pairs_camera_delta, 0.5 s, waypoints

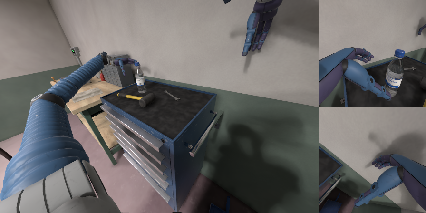R 342 -217 410, 10 84 53, 67 -45 59, 116, tips 15 -27 139, 23 111 142, 6 111 142, -11 111 137. L -212 -276 810, 68 73 -12, -71 61 -34, 116, tips 15 26 139, 23 -110 142, 6 -110 142, -11 -111 137. Camera 330, -10 -84 -53

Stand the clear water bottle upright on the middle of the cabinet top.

R: position x=+0 y=+0 z=+0 | L: position x=+60 y=+66 z=-37 rotation rx=+0.0 ry=+0.0 rz=-0.1 grip=-30 thumb thumb_x=+0 thumb_y=-18 thumb_z=+3 index index_x=+0 index_y=+21 index_z=+0 middle middle_x=+0 middle_y=+21 middle_z=+0 ring ring_x=+0 ring_y=+21 ring_z=+0
